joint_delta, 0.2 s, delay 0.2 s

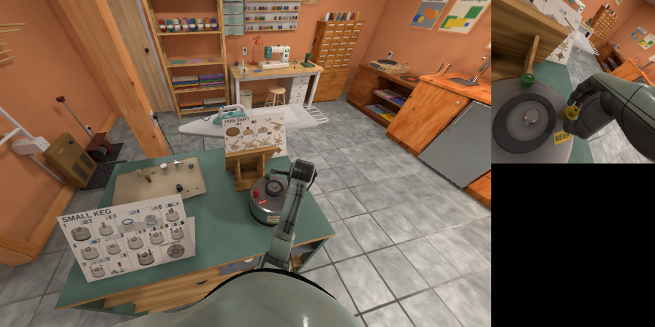R joints 1 21 114 -1 -98 1, 657 3 168, 0 0 -100, 100 -4 0, 33, tips 19 30 148, 31 83 150, 8 82 150, -13 49 79. Torso joints 634. Base. Head 21 45. Camera 106 29 817, 66 25 -71, 36 -93 0

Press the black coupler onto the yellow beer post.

R493535522500441498504t500498500i500501500m500503500r500500500 B500500500
